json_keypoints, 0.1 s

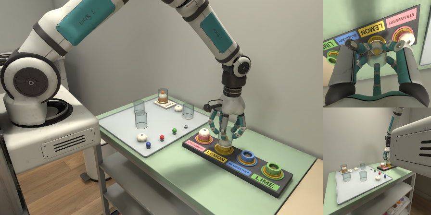R 614 -161 103, 0 0 -100, 90 44 0, 49, tips 0 -33 146, 31 -10 146, 19 26 146, -19 27 146, -32 -11 146. Base. Camera -27 -618 581, 54 71 -45, 80 -60 0
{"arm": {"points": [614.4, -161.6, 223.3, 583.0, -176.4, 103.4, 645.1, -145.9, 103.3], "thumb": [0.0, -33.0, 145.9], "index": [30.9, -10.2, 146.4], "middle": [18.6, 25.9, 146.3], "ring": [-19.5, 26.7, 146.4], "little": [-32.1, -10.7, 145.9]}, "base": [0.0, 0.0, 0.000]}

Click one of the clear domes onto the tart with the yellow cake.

{"arm": {"points": [614.6, -162.2, 209.3, 590.2, -173.8, 89.3, 638.8, -149.9, 89.3], "thumb": [0.0, -25.9, 143.7], "index": [19.7, -6.4, 142.1], "middle": [11.8, 16.5, 142.0], "ring": [-12.4, 16.9, 142.0], "little": [-22.1, -5.7, 141.9]}}
